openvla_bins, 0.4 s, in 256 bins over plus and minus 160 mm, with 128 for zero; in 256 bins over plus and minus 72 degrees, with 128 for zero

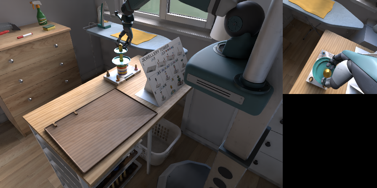R -134 -324 1204, -58 76 29, 61 16 78, 36, tips 15 21 124, 24 72 125, 7 72 125. Base. Camera 1534, 0 -79 -61

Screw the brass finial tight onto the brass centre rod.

126 130 129 150 68 71 98 128 128 128 128 128 128 128 128 128 128 128 128
